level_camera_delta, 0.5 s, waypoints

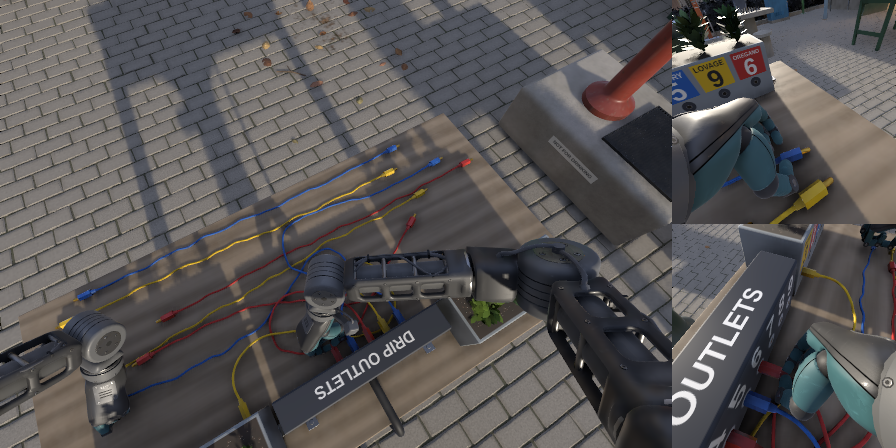R -4 764 38, 47 86 -17, -81 35 -47, 0, tips 17 39 105, 19 55 108, 7 44 63, -10 42 56. L -479 781 -77, -38 92 -10, -32 -3 95, 14, tips 17 -26 106, 17 -68 108, 6 -43 74, -10 -40 66. Base. Camera 792, 0 92 39, 100 0 0

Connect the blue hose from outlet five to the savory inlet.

R498499505500500500501t504524483i506476481m500500500r500500500 L498516500500501500501t500501501i500500499m500500500r500500500 B501500500
